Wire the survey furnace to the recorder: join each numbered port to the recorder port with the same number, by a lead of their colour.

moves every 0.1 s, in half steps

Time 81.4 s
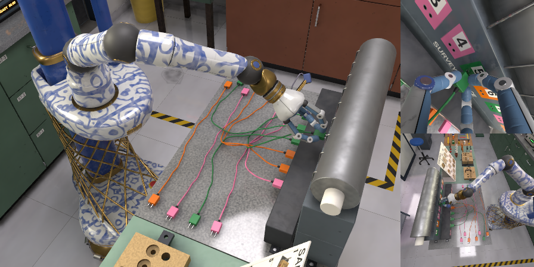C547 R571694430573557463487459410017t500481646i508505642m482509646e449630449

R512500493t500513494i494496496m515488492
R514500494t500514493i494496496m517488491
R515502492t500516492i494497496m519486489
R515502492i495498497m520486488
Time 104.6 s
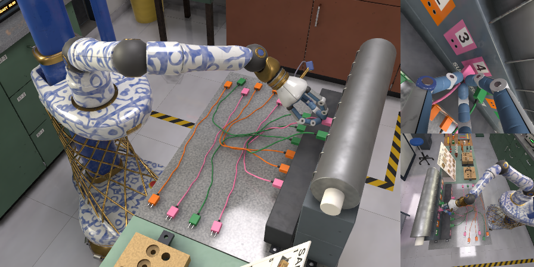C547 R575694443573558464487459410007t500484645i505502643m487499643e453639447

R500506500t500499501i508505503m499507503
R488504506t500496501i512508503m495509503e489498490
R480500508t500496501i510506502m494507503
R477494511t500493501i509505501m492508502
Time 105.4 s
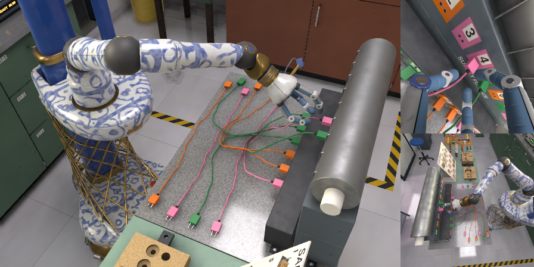C547 R569693446574557463487459410033t500475646i521512646m479512646e449635445

hold
R499500502
hold
R497496501
R486486506500494500500
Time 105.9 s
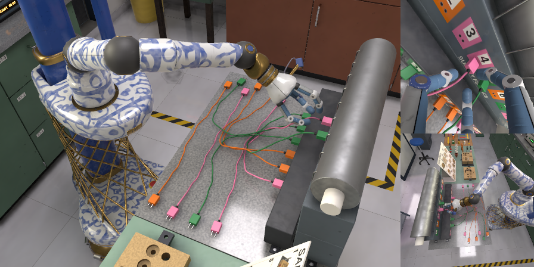C547 R569693446574557463487459410035t500474646i522513646m478512647e449635445

R470478517500488500500
R465486527498476495500
R469500541499466488500e451506463
R481520549499458484500e457536451
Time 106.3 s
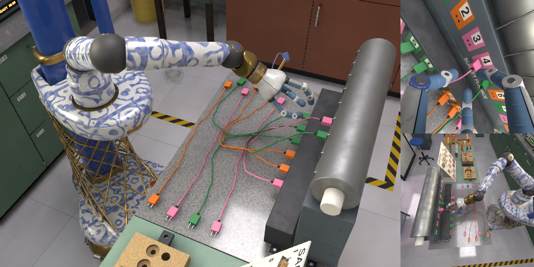C547 R563690453581553475499458409035t500474646i522513646m478513647e440632440

R487534554498452481500e466560446
R490540557499448484500e471570449
R487540560498448486500e476568457
R480540564497448492500e484540477
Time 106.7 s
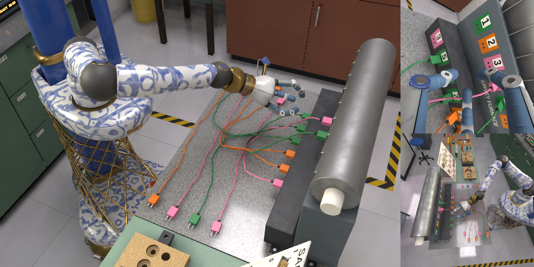C547 R561698465590543504526455414035t500474646i522513646m478513647e434645431

R473542569497446501500e494508495
R468542571496448509500
R465540572493450514500
R463540573491450518500
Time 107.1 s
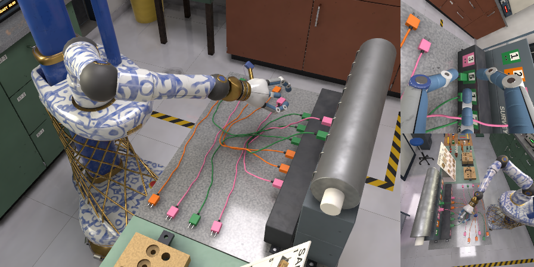C547 R554706481581548535557454432035t500474646i522513646m478513647e435641433

R463538569493452519500
R474544559494460517500
R488550548494468513500
R502548532497480507500
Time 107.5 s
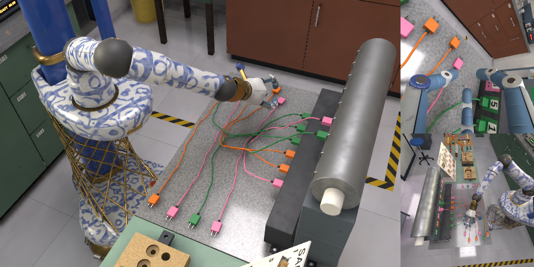C547 R548716495562558553578459454035t500474646i522513646m478513647e445635442

R507540517498490504500
R506524505500496500500
R504508502500498500500
R500500500
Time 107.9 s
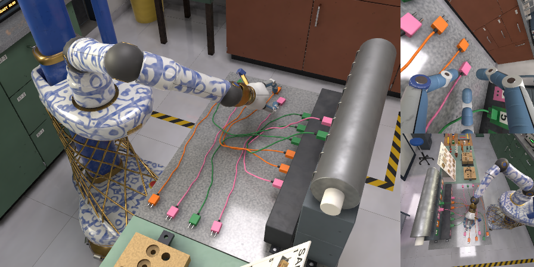C547 R549722497559559556581459458035t500474646i522513646m478513647e449639443

hold
R502500501
R513506506501494498500
R524516514503488499500
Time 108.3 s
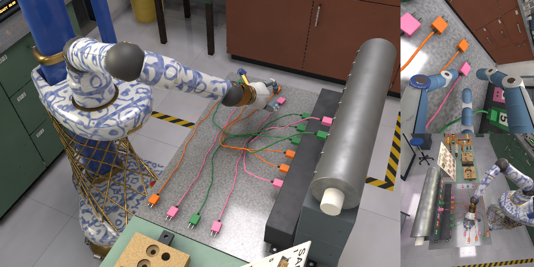C547 R550722497558558557582459459035t500474646i522513646m478513647e450639443

R534522521504484497500
R539524525504484497500
R533526520502486496500
R524524516501490498500
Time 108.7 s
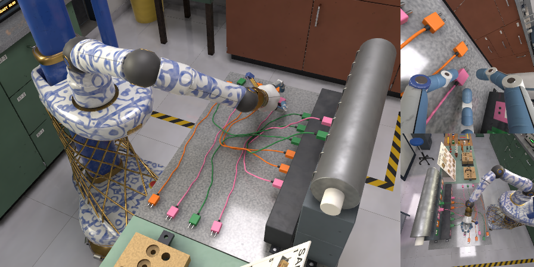C547 R558727502552556565585459468035t500474646i522513646m478513647e458648447

R513522511
R507520508
R504512506
hold
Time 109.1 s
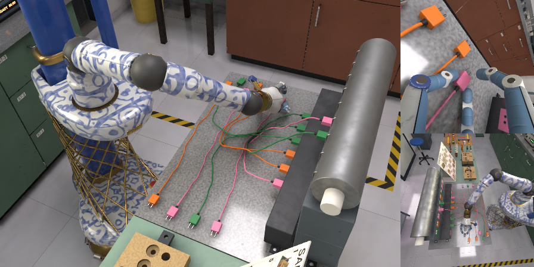C547 R559731504550556566586459469034t500475646i522513646m479513646e461652448

hold
Rt500501501i498499500m501498500
Rt500507501i493496500m506495500
Rt500510500i490495500m509494500
Rt500502499i497498499m503498499
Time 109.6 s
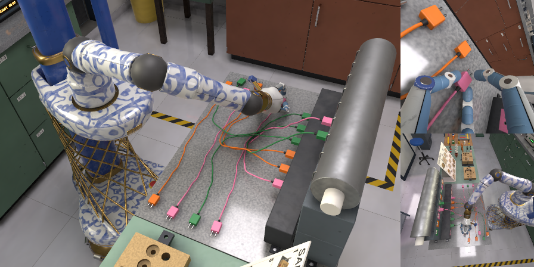C547 R559731504550556566586459469024t500481647i517510647m482512647e461652448

Rt500506496i491495495m510493494
Rt500512493i486492490m517487488
Rt500510495i490495494m512490492
Rt500505498i501501500m503492497
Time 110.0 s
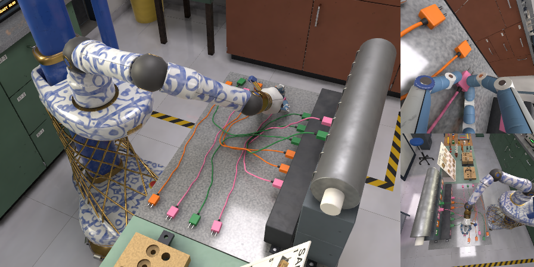C547 R560732504551556566586459469012t500481645i505503639m488513644e461652448

Ri506503504m500491499
Rm500490498
hold
Rm505492497
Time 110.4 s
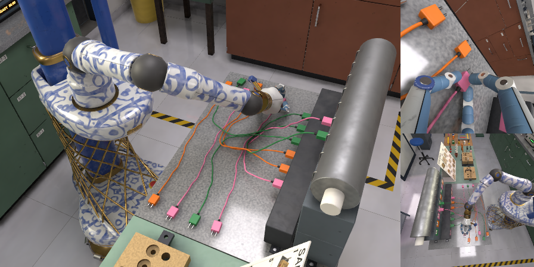C547 R560731504551556566586459469018t500481646i510506643m483511646e461652448

R497486496
R495466493500502500500
R492452489500514500500
R487446485500532500500
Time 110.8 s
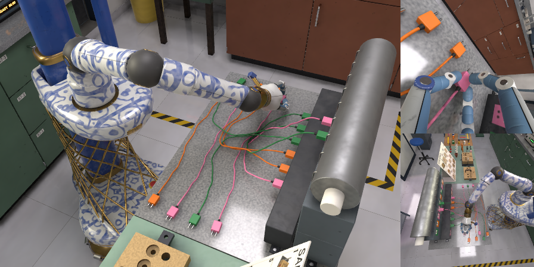C547 R559726503553556563584459466018t500481646i511506643m483511646e459647448

R490452484501544503500
R497466488500550504500
R508482493499550506500
R513488495496550509500t500506497i499500499m507491495
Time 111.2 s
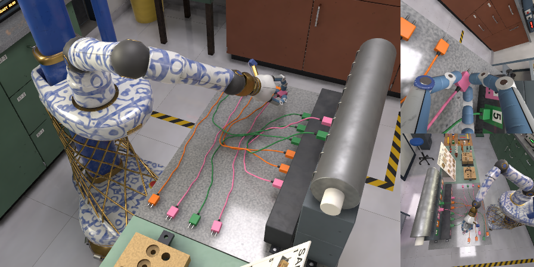C547 R559718500570558542569461439018t500481646i511506643m483511646e452638446

R515490496496552509500t500505498m506492497
R519492498497552505500t500507497i498499499m508491495
R520494496499552502500t500509496i496498498m510490494e526506524
R520494496500552500500t500511495i495497497m512488492e531514524
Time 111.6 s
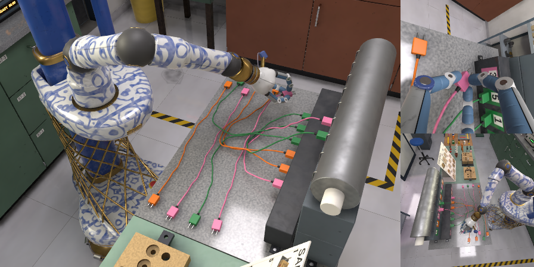C547 R563717498578562513543463418016t500481646i509505642m484511646e456635452

R521492499500554496500t500513494i494496496m513487491
R521494499500554491500t500514493i494496496m514485490
R523498498499550488500t500514493i495497497m515484490
R526504497499548488500m514483490
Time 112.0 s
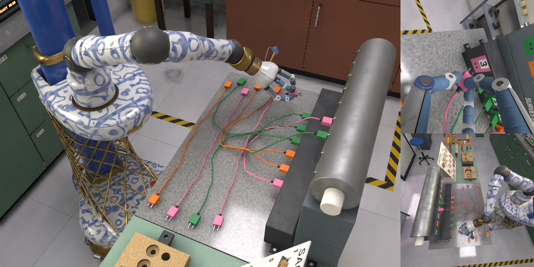C547 R567716496580558483508462408010t500482645i502501638m486512645e464639459

R528516493500542491500
R528532491500532496500
R529534490499520497500
R527526491501510498500
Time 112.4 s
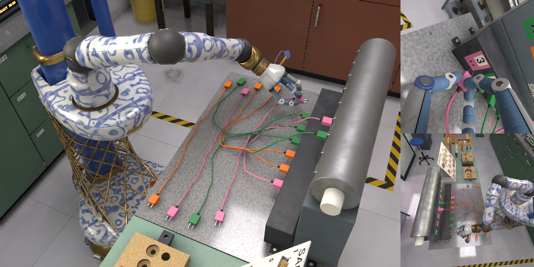C547 R573721494576555465485462409010t500482645i502501637m486512645e473647468

R516514494500504500500i499500499m513482490
R506506496500502500500t500509496i504503503m506485494
hold
R500498500
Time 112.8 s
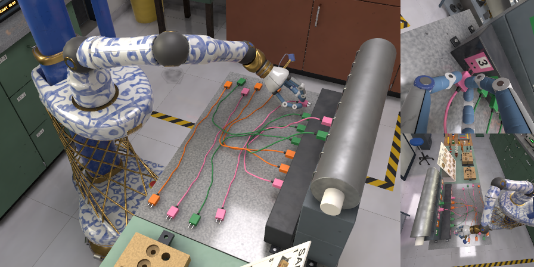C547 R575723493575555463483462409013t500481645i504503639m485511645e474649469

Rt500506497i507504503m502490497
R502498501502500501500
R505498498504500502500i504502502
R506498496505500504500t500506498m505492497
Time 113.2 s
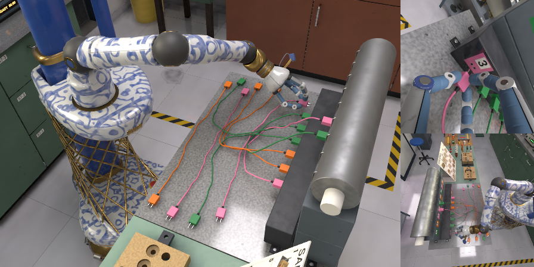C547 R575723493575556464483464408019t500481645i510506642m482509646e474649469

R506500496506500505500
R511500496e500508496
R514500494e502512496
R514500494502500501500
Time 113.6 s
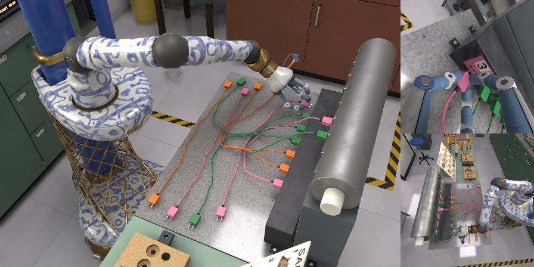C547 R577723492573558465484466407019t500481646i511506643m481510646e474651468

R512500494m507492496
R509500495
R509498495
R509498495i499499500m508492496
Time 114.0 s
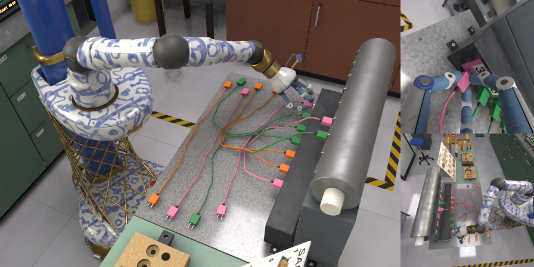C547 R579723491573559466484467407019t500480646i511506643m482509646e474651469

R510500494t500508497i497498498m510492495
Rt500511496i495497497m512491494
Rt500513494i494496496m514490493
Rt500514493i493496496m514488492
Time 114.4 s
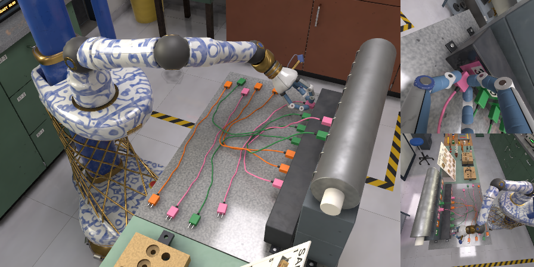C547 R580723490573559466484466407014t500481646i506503640m484510645e475652469

Rt500515492i494497496m515485490
Ri496498498
R504498497t500514493
R507498495
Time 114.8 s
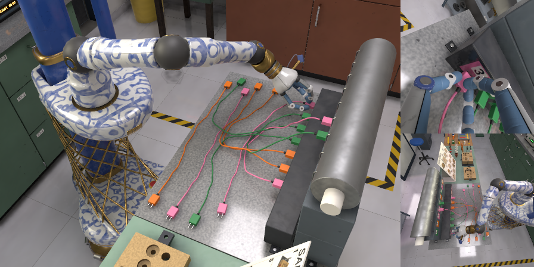C547 R580723490573559466484466407010t500482645i501501637m485511645e475652469

R510500494
R512500493
R513500491
R513500491m514483491
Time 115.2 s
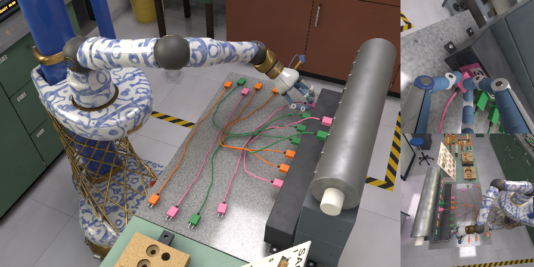C547 R581723490573559466484466407010t500482645i501501637m485511645e475652469

R513500491
R512498493
R512498493
hold
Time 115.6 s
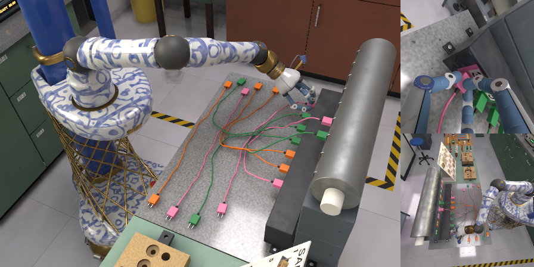C547 R582723489573560466484466407009t500481645i500500637m484510645e475653469

hold
R506500496t500509496m510490494
R501500498t500502499m503497499
R501500498t500499500i501500500m499500500
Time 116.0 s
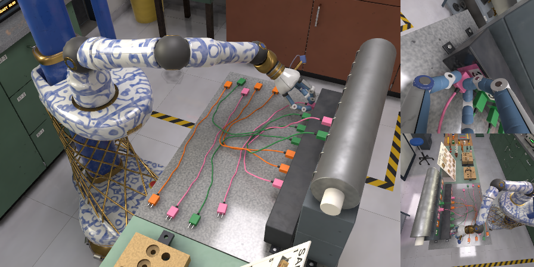C547 R582723489573559466484466407011t500480645i500500637m484511645e475652469

R501500498t500499500i502501500m499500500
R500500500t500499500m498501500
R496500503t500498500i503502501m498501500
R491500505m498501500
